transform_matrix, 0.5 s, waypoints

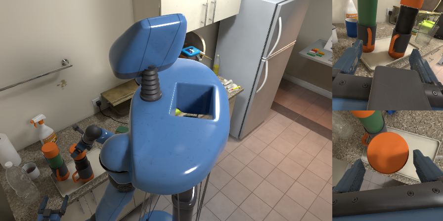R 483 -121 1148, 58 -12 -81, -21 -98 -1, 94. L 535 113 1021, 17 -99 0, -99 -17 0, 94. Base. Camera -125 657 2167, 12 -75 -65, -99 -15 0
right matrix: 0.789 -0.215 0.575 0.483 -0.179 -0.977 -0.118 -0.121 0.587 -0.010 -0.809 1.148; gripper: 0.094
left matrix: -0.002 -0.986 0.169 0.535 0.000 -0.169 -0.986 0.113 1.000 -0.002 0.000 1.021; gripper: 0.094
base: 0.000 0.000 0.000

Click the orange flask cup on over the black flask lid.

right matrix: 0.791 -0.215 0.573 0.420 -0.179 -0.977 -0.119 -0.102 0.585 -0.009 -0.811 1.163
left matrix: -0.002 -0.986 0.169 0.535 -0.001 -0.169 -0.986 0.113 1.000 -0.002 0.000 1.021
